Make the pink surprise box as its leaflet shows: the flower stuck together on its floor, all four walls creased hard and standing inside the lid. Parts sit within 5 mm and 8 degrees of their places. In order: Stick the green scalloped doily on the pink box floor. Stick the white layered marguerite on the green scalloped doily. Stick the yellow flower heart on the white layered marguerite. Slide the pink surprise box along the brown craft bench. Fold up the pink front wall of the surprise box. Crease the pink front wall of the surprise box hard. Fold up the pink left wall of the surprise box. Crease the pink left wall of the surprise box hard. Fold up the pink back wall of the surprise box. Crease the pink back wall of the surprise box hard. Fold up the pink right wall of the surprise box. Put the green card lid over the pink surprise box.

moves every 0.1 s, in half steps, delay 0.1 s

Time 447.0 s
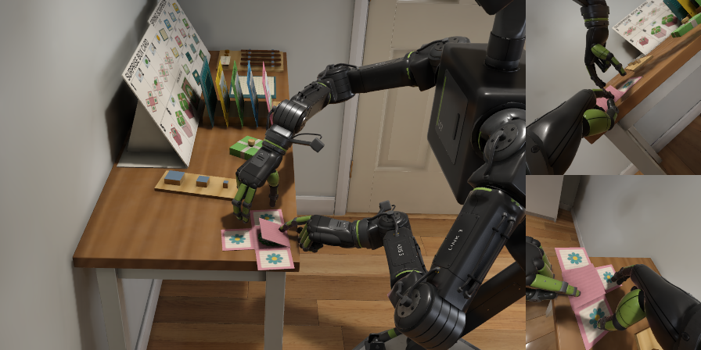C531 R500692539499600499426499432073t515504625i524591626m506592625r490540566l478539560e549653625 L523711520448584515581554477000t533422595i529390621m505460564r490462558l478463555e569673431

R518458524500520500500t500511500i500490500m500488500
R514472515500512500500t500512500i500490500m500488500e503486513
R508486507500506500500t500511500i500489500m500488500e499486508
R504494502t500509500i500488500m500488500e500494503
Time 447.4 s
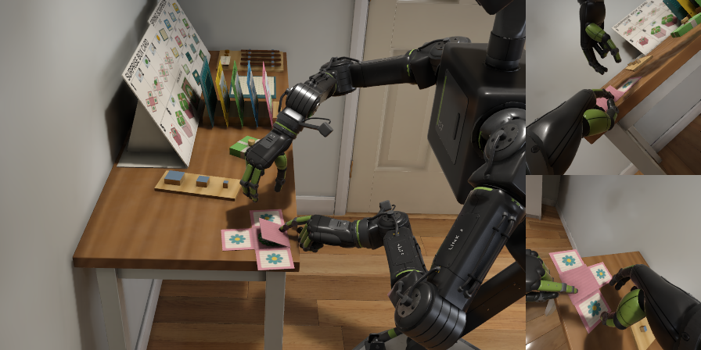C531 R503686543498600499420498441046t515517625i524578626m506577625r490540566l478539560e550650628 L523711520448584515581554477000t533422595i529390621m505460564r490462558l478463555e569673431

Rt500509500i500487500m500489500
Rt500509500i500493500m500495500 L502506499
Rt500503500i500496500m500497500
Li499510504
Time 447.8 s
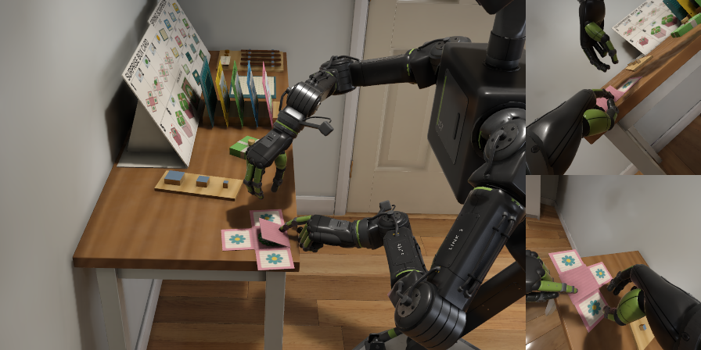C531 R503686543499600499419498441026t515526625i524567626m506567626r490540566l478539560e550650628 L523711520447584515581555477000t533422595i528390621m505460564r490462558l478463555e569673431

Rt501512497i499492498m500493498r500500499l500500499
Rt500502500i500499500m500499500r499500500l501500500
Ri500501500r500500501 Li499509503
Rr500500501 Li499510503
hold
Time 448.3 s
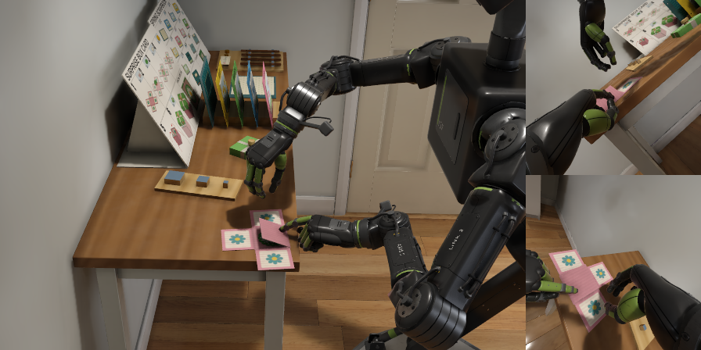C531 R503686543499600499420498441021t515529624i524565626m506565625r490540566l479539560e550650628 L523711520447584515581555477000t533422595i529390622m505460564r490462558l478463555e569673431

R504498499500502500500 Li499509502
R506496498500506500500
R508496497500508500500 Li499508502
R506496495500508500500
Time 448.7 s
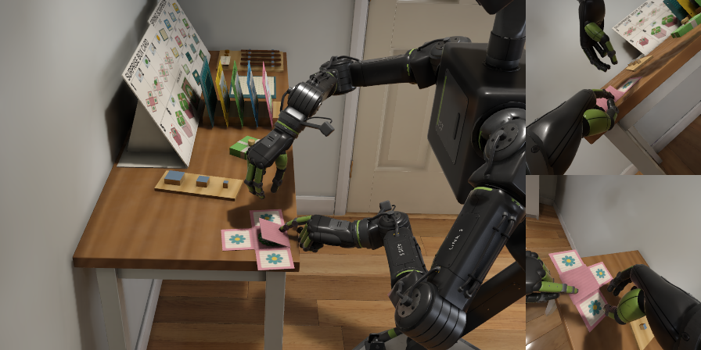C531 R504686543499600499418498443023t515528625i524566626m506565625r490540566l479539560e549650628 L523711520447584515581555477000t533422595i529390621m505460564r490462558l478463555e569673431

R506496495500508500500 Li499509503
R508496497500508500500
R508496497498508501500
R508496497498508501500
